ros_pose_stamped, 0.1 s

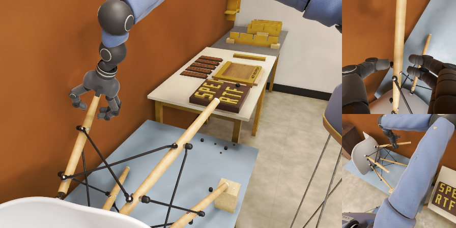R 909 -284 421, 40 -25 -88, -91 0 -41, 39, tips 0 -32 159, 15 30 160, -15 30 161. Base. Camera 686 528 889, -5 -86 -51, -100 6 0
pose: {position: {x: 0.9091, y: -0.2837, z: 0.4212}, orientation: {x: -0.665, y: 0.706, z: -0.237, w: 0.061}}
gripper: {position: 0.0390}
thumb: {thumb_x: 0.0000, thumb_y: -0.0318, thumb_z: 0.1586}
index: {index_x: 0.0152, index_y: 0.0299, index_z: 0.1605}
middle: {middle_x: -0.0152, middle_y: 0.0296, middle_z: 0.1606}
base: {forward: 0.0000, left: 0.0000, turn_left: 0.000}

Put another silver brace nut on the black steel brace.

pose: {position: {x: 0.8925, y: -0.2918, z: 0.4365}, orientation: {x: -0.664, y: 0.707, z: -0.233, w: 0.066}}
gripper: {position: 0.0191}
thumb: {thumb_x: 0.0000, thumb_y: -0.0207, thumb_z: 0.1585}
index: {index_x: 0.0152, index_y: 0.0210, index_z: 0.1604}
middle: {middle_x: -0.0152, middle_y: 0.0201, middle_z: 0.1605}
base: {forward: 0.0000, left: 0.0000, turn_left: -0.001}
